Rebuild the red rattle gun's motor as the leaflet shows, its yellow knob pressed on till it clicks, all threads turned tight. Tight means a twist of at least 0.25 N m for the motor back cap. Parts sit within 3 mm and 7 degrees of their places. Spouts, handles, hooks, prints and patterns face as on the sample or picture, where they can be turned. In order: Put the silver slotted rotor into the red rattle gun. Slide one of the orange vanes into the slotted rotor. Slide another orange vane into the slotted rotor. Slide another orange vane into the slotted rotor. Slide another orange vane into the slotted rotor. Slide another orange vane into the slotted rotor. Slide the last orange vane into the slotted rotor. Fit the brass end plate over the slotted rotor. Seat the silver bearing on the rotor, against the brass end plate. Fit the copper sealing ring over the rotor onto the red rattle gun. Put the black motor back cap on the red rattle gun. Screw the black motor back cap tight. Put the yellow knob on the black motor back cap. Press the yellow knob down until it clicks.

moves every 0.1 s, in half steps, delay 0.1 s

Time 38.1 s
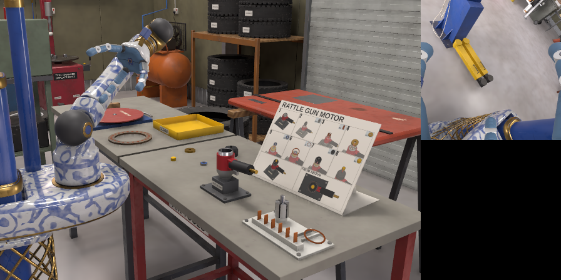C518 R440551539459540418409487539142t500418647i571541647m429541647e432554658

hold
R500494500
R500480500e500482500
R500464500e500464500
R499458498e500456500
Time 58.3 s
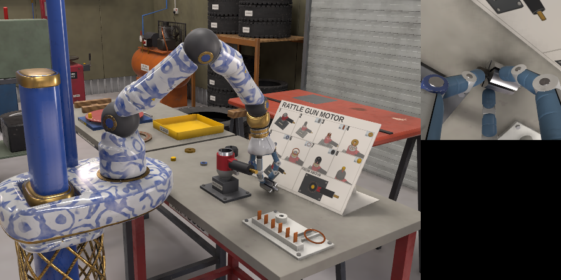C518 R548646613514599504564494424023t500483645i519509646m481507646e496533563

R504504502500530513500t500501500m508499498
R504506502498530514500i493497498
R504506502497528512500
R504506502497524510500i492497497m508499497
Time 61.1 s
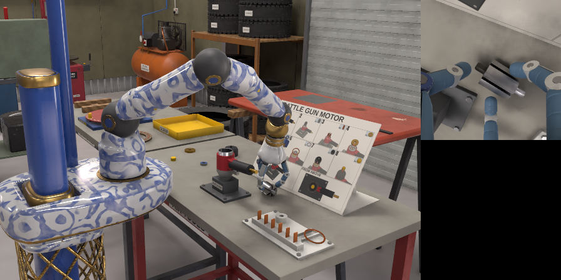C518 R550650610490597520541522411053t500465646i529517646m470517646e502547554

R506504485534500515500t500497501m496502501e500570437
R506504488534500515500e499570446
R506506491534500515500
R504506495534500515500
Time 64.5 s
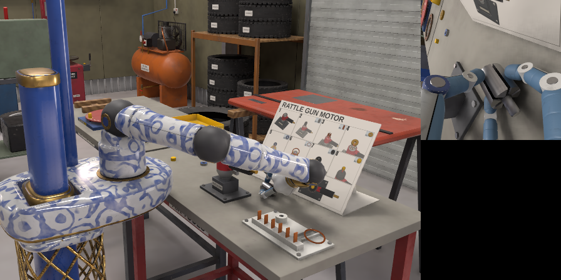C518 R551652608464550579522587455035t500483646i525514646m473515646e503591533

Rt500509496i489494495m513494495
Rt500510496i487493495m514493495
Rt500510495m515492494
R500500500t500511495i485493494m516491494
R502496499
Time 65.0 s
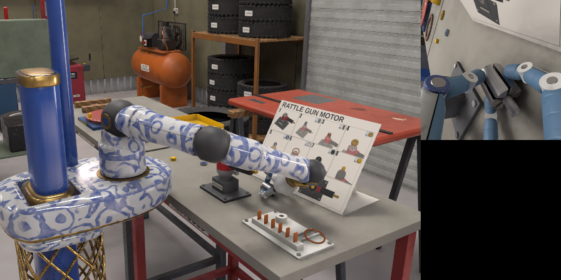C518 R551652608464550579522587455034t500484646i524513646m474515646e503591533

R502492496t500512495i483492493m518490493
R502484493t500512494i482491492m519489492
R504478489t500509496i481493492m520491492
R506474488t500501500i484498494m516497494
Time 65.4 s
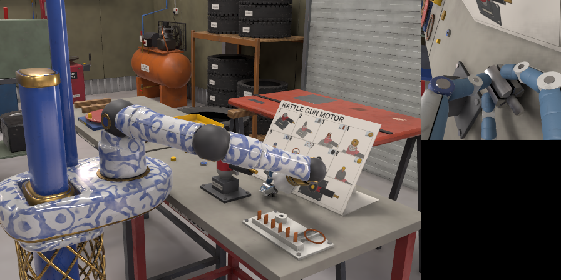C518 R552650607464550579522587455019t500494641i521507644m477508644e503590533

R506474488t500501500i489498496m511498496
R504480492t500501499i488496494m512497494
R502490496501500502500
hold
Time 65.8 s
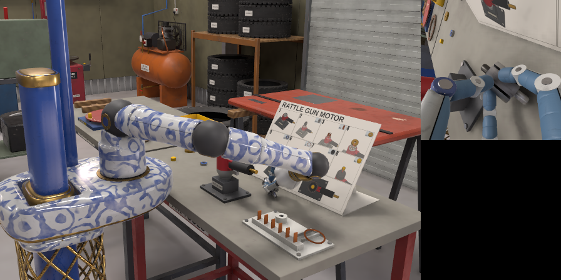C518 R553646605464550578522586454015t500496641i518509644m480509644e502587533

hold
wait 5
R500504500
R498508501
R496508505
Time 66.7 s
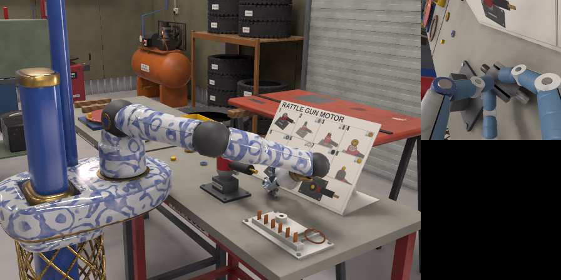C518 R553646605464550579521587455015t500496640i518508644m480509644e503588533

R496508508
R496510511t500496502i494499498m506499498
R496512511t500497502
R496508508t500499501i492500498m508500498
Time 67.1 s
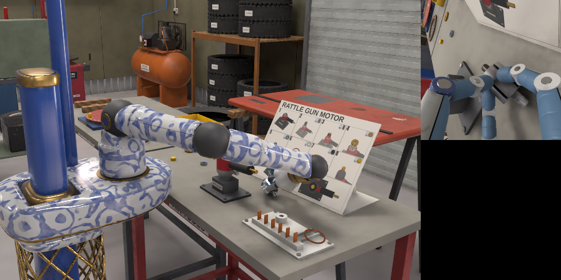C518 R552648607463550579521587455015t500494641i518506643m480507643e503589533

R498504501t500502499i490499497m510499497
Rt500504498i488498495m511498496
R500502497m511499495
hold
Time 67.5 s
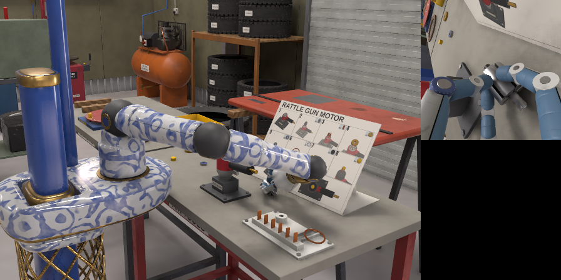C518 R552649608463550579521587455014t500494641i518505644m480506644e503589533

hold
hold
R500500500
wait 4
Rt500500499i490498495m510498496
Rt500492502i496501498m505501498
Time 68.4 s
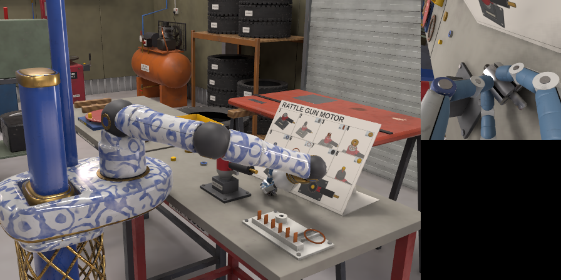C518 R552649608464550579521587455014t500495641i518505643m480506643e503589533

Rt500480505i505506502m496506502
Rt500475506i510509503m492508503
Ri510510504m491509504
Ri506508502m495506502
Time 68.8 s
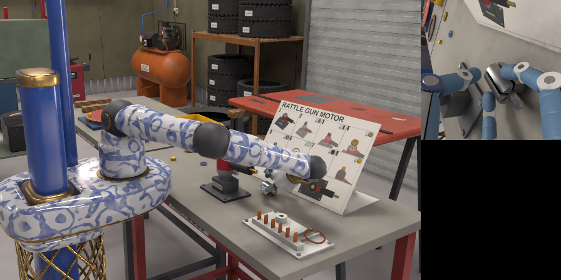C518 R552649608464550579521587455037t500474646i524511645m476511645e503589533

Ri502504501
Ri499501500
hold
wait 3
R504494492501500502500t500504500i496498500m504498500
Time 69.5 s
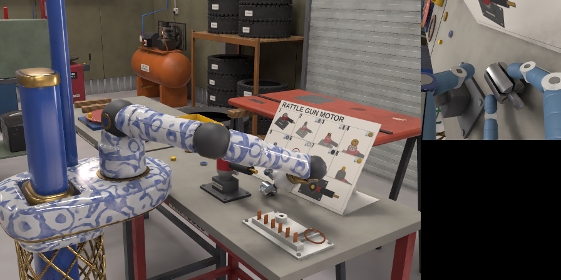C518 R552649608463550579521587455047t500469647i527516647m473516647e503589533

R508490484504500502500t500510500i491495500m509495500
R512492476507500502500t500512500i489494500m511494500
R512498473507498502500t500503499i496498499m503498499
R515504471508498504500t500507497i490494496m510494496
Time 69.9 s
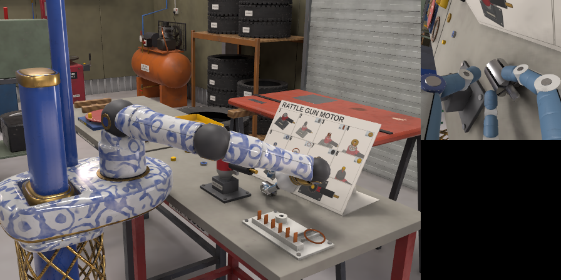C518 R553648604463547580520588458028t500479647i519511647m481511647e503590533

R514512472509500506500t500513495i484491492m516491492
R512520476512500506500t500516494i481489490m519489490
R507526482512500506500m513493493
R504526492508500504500t500493504i507505505m492505505
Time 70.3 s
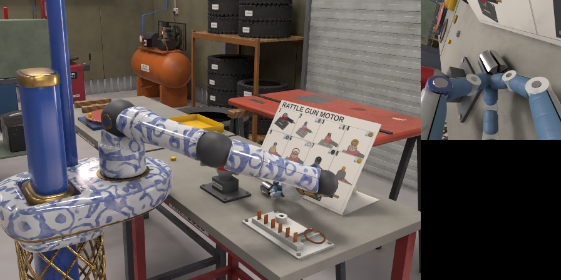C518 R556650599461539583517592465000t500491642i506503640m494503640e505596536

R500522500505500504500t500491505i510507506m491506506
R498516504504500502500
R498510504504500502500
R500504503i502501501m498501501
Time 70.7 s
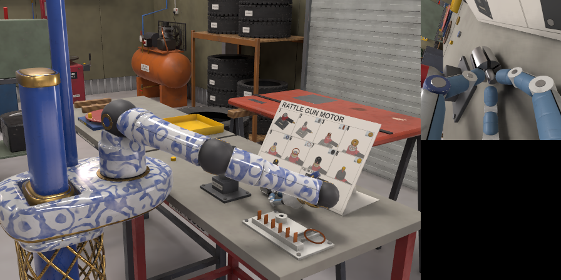C518 R556654599460535585515594469018t500483647i514509646m486508646e506602539

hold
hold
hold
R496500505t500505500i496497500m504498500
R494502512
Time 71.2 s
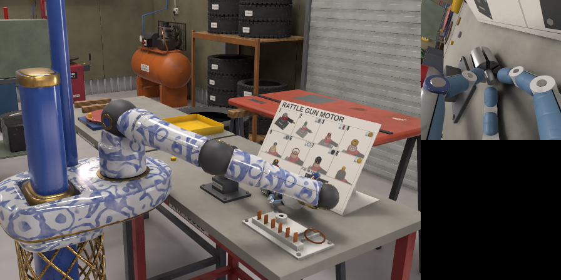C518 R556655599460534585514594469020t500482647i516509647m485509646e506603540

Rt500506500i496497500m504498500
Rt500501500i499500500m501500500
Rt500505497i493496496m506496496
Rt500512493i485492491m514492491
Rt500517490i479488486m520488486
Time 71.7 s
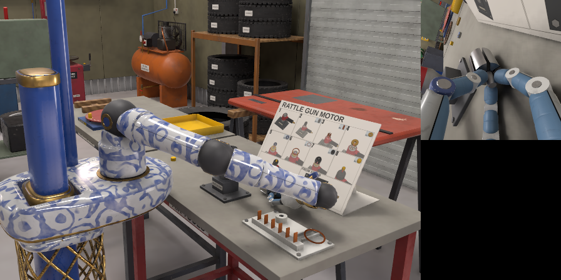C518 R555655600460534585514594469011t500487647i512506646m488507646e506602539

Ri481489487
Rt500514492
R498496501
R498492504
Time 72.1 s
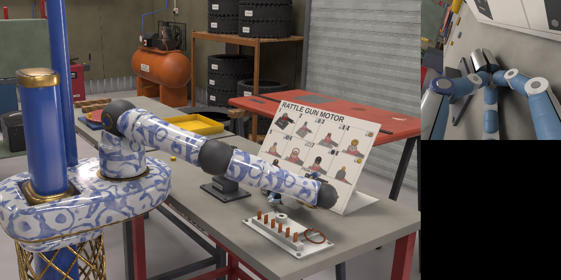C518 R555655600460534585514594469007t500489645i510506645m490506645e506602539

R498486507
R496484508
R496482508
R494482509499500498500e493492488
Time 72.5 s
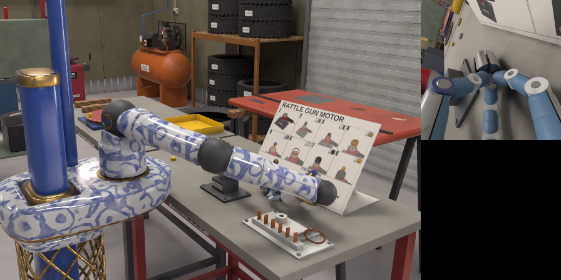C518 R555653601460534585514594469007t500489645i510505645m490506645e505601538

R494482509492500496500
R494484509485500494500
R496490505488500494500
hold
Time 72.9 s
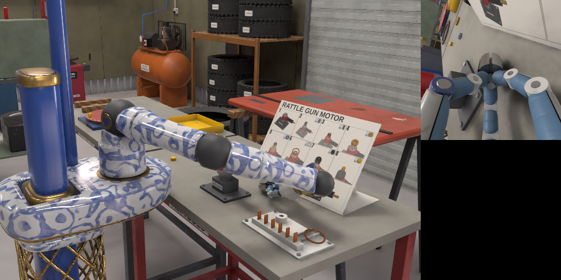C518 R554650603461540583517592464006t500489645i510505645m490505645e504596535

hold
hold
R498492504492500496500
R496488511483500491500
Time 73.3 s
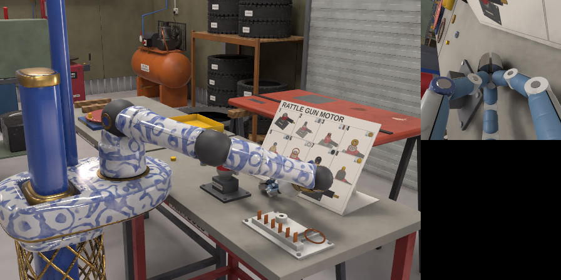C518 R554650603462542582518591462006t500489645i510505645m490505645e504594535

R492484513476500488500
R491484514470500487500
R491482517466500485500
R490480520464500482500
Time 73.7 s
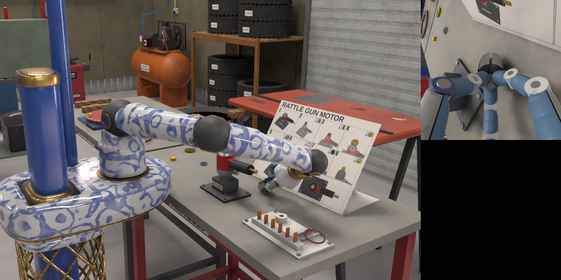C518 R553647606465558574525581447006t500489645i510505645m490505645e503583533

R490480520464500482500e493416518
R490478520465500484500e494420525
R490478523465500484500
R488482524465500484500
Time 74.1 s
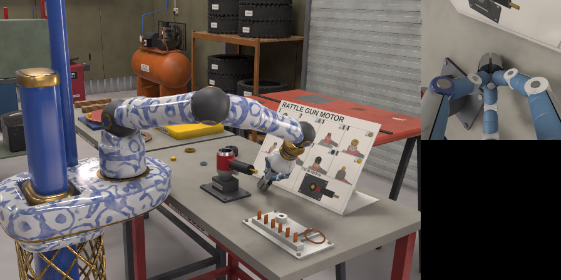C518 R551644609474579555533561428006t500489645i510505645m490505645e502565537

R487484525465500484500i482491488m519490488
R487484525465500484500
R487488525465500484500
R487490525465500484500e495440572
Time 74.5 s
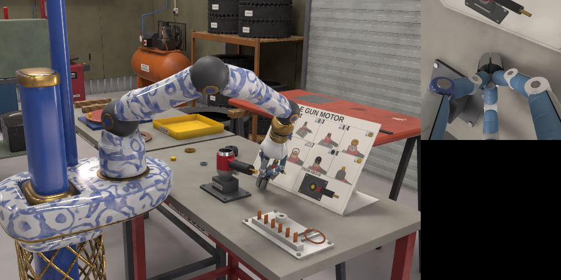C518 R549642614484593533539537416006t500489645i510505645m490506645e501548549

R488492524468500484500e493452570
R488494524469500486500e493458570
R490494520473500488500
R492494516480500490500
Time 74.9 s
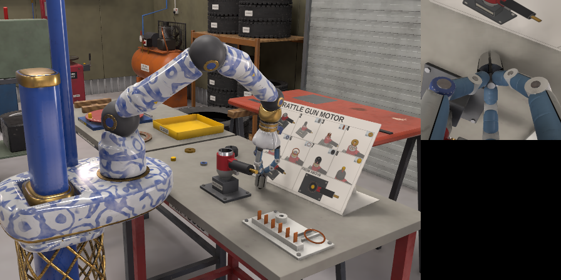C518 R547641618495599510542511410006t500489645i510505645m490506645e499537564

R494496509488500494500
hold
hold
hold
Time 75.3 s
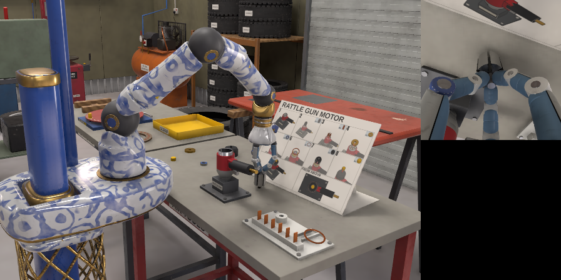C518 R546640620500600500542500409006t500489645i510505645m490506645e499533571

R500478500
R499458498i481492488
R494436499500498500500
R488424497497498500500e465466494
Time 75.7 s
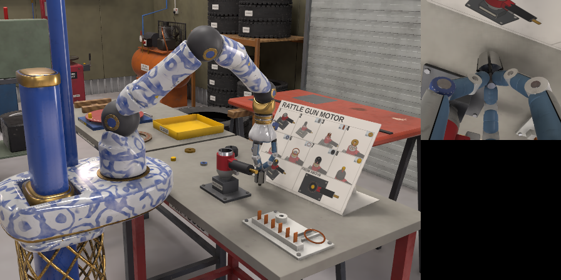C518 R546636620500600500542500409006t500489645i510505645m490506645e497531571

R478418494497498500500
R467418493497496500500
R458420491496496498500
R452422489496496498500
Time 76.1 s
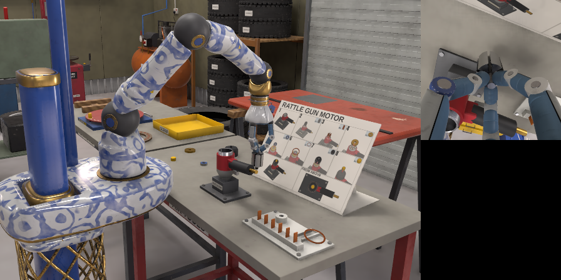C518 R542620619501600499544498410006t500489645i510505645m490506645e487523570

R446426488497496500500e427456500
R442432486496496501500
R436436486496496501500
R433444485496496501500
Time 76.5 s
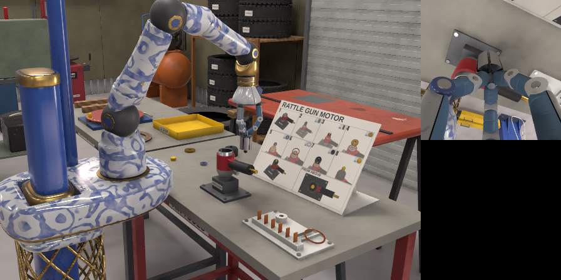C518 R531605617503600496547495412006t500489645i510505645m490506645e471513571

R433470485e405466537
R440500488498498501500e418476547
R463524491498498501500e462490526
R484534495
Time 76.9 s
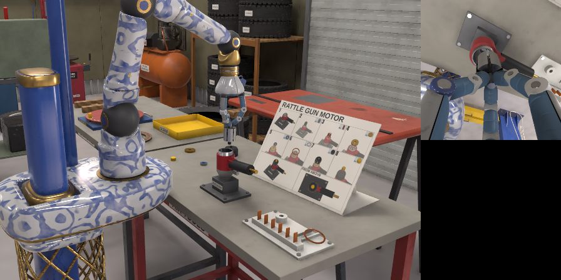C518 R517599614504600494549493413006t500489645i510505645m490506645e451505579

R498524497
hold
hold
hold
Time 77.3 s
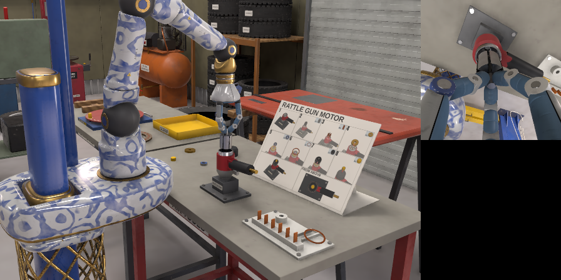C518 R515604614503600494549493413006t500489645i510505645m490506645e452505578

hold
hold
R501504502496498498500
R502508503493496498500
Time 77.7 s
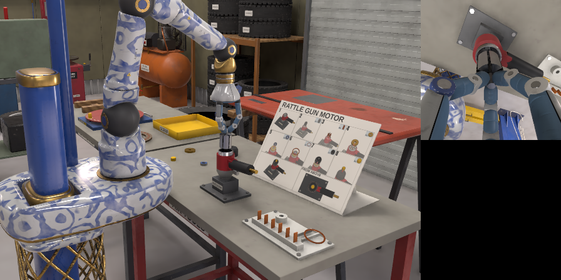C518 R515604614503600494549493413006t500489645i510505645m490506645e452505578

R502510503
R501510502
R500512500
R499516498
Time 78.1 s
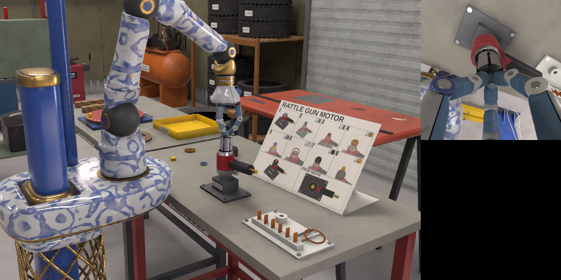C518 R516606614504599491551490414006t500489645i510505645m490506645e455506577

R499520498
R500524500
R501524502i481492489m519489487
R500524500
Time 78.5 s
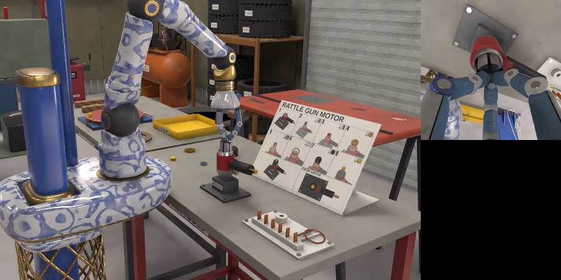C518 R516611614504599491551490414006t500489645i510505645m490506645e458507576

R500522500
R498520501
R500516500
R500512500
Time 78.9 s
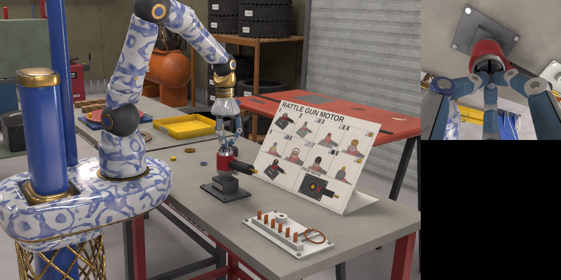C518 R516616614504599491551490414006t500489645i510505645m490506645e463508575

hold
hold
hold
hold
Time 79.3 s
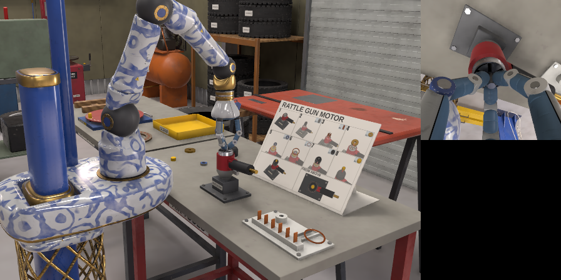C518 R516618614504599491551490414006t500489645i509505645m490506645e464509575

hold
R500500500
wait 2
R502500499t500510495i486494492m515492491
Rt500503498i495498497m505497497
R500498500t500499500i501500500m499500500
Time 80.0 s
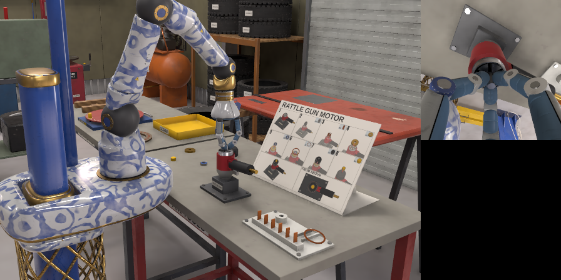C518 R516618614504599491551490414007t500489645i509505645m489506645e464509575

R500498500t500499500i501501500m499501500
Rt500499500i501501500m499501500
Rt500498500i502501500m499501500
Rt500496500i503502500m497502500
Ri503502500
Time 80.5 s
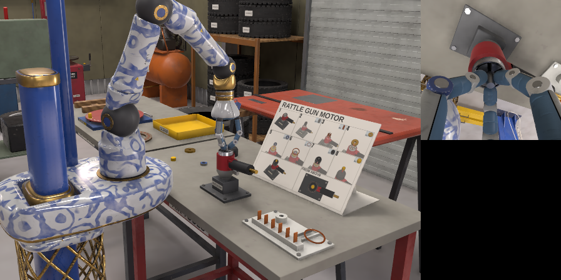C518 R516618614504599491551490414013t500486646i512507646m487507646e464509575

Rt500497500i503502500
R500486500t500498500i503502500m499502500e492498496
R500464500500496500500t500498501i503502501m499502501e473492501
R502456489503488498500t500498501m499501501e452486506
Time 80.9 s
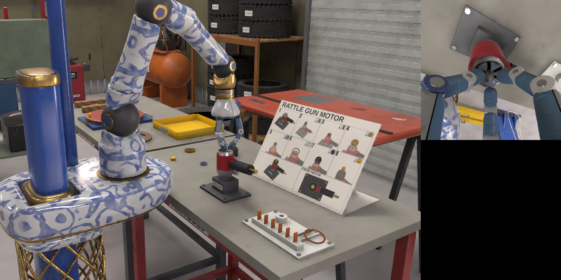C518 R516616614504599491551490414020t500482646i515509646m484509646e463509574

R507466472505480494500e436480518
R511478459506474491500m499500500e423478544
R512484456504472489500e410484606
R518496441504464482500e414494625
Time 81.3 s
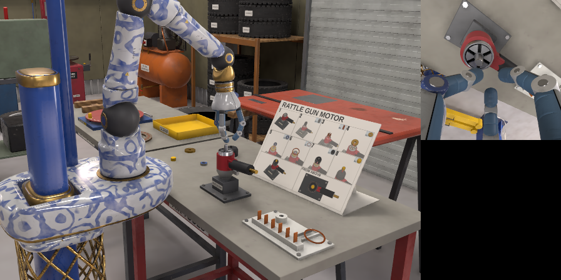C518 R517609608510599496563490423023t500481647i517510647m483510647e450505579

R526506422503450470500
R531514406495440471500
R531524401484438479500
R531534409476438488500
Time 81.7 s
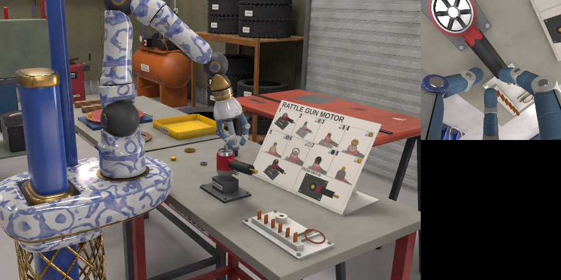C518 R523611591528596501583476450023t500481647i517510647m483510646e438504594

R531540411471436495500
R529544413471436502500
R530546414472436509500
R531550419479438521500
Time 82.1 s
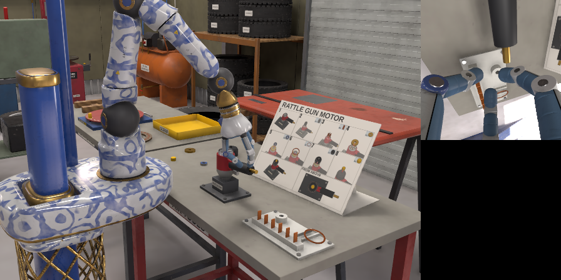C518 R530619572531595497595469496023t500481647i517510647m483510646e448505579

R533554425487440532500
R530562430495444536500
R526568438499448536500e583578391
R517566457499460526500e567572419
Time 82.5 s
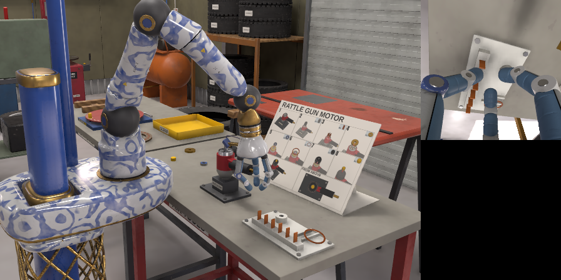C518 R535631556510600499592492538023t500481647i517510647m483510646e465514556

R510558477500474513500e545550453
R504538492501486504500
R502516499500494500500
hold
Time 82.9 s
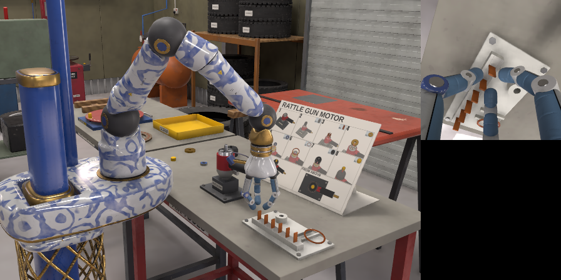C518 R536642552500600501585500553023t500481647i517510647m483510646e475526543

hold
hold
hold
R499512498t500504500i497498500m503498500
R499524498t500505500i496498500m504498500
